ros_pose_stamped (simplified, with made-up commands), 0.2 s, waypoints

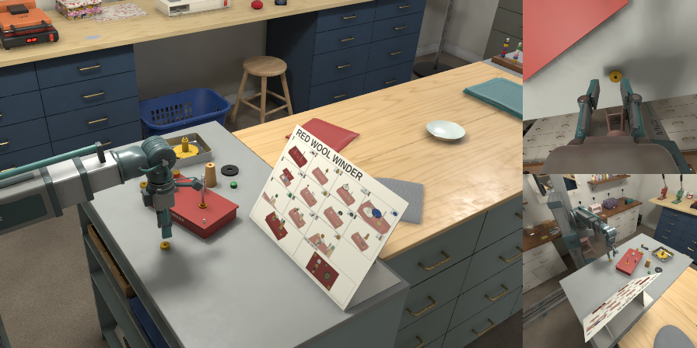R 217 -540 63, 1 0 -100, -99 -17 -1, 35. Base. Camera -911 -515 986, 80 -20 -56, -22 -98 4
pose: {position: {x: 0.2170, y: -0.5398, z: 0.0625}, orientation: {x: -0.765, y: 0.644, z: -0.003, w: 0.002}}
gripper: {position: 0.0350}
base: {forward: 0.0000, left: 0.0000, turn_left: 0.000}

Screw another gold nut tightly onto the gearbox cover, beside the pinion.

pose: {position: {x: 0.2055, y: -0.5382, z: 0.0445}, orientation: {x: -0.798, y: 0.603, z: -0.001, w: -0.002}}
